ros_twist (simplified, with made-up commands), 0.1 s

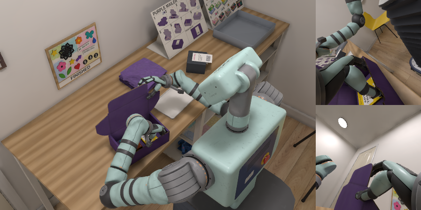R 503 -50 1035, 5 94 -33, 33 30 90, 56, tips 13 5 105, 18 74 105, 3 73 105. L 380 4 859, 7 -1 -100, 10 99 0, 64, tips 12 -1 104, 18 -78 105, 3 -77 106. Base. Camera -201 601 1974, 47 -49 -73, -72 -69 0

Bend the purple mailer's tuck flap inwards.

right_twist: {linear: {x: -0.014, y: -0.004, z: -0.001}, angular: {x: -0.08, y: -0.76, z: -0.01}}
right_gripper: {position: 0.047}
right_thumb: {thumb_x: 0.000, thumb_y: 0.070, thumb_z: -0.001}
right_index: {index_x: 0.000, index_y: -0.041, index_z: -0.001}
right_middle: {middle_x: 0.000, middle_y: -0.046, middle_z: 0.000}
left_twist: {linear: {x: 0.000, y: 0.000, z: 0.000}, angular: {x: 0.00, y: 0.00, z: 0.00}}
left_gripper: {position: 0.064}
left_thumb: {thumb_x: 0.000, thumb_y: 0.000, thumb_z: 0.000}
left_index: {index_x: -0.005, index_y: 0.005, index_z: 0.010}
left_middle: {middle_x: 0.000, middle_y: 0.000, middle_z: 0.000}
cmd_vel: {linear: {x: 0.000, y: 0.000}, angular: {z: 0.00}}
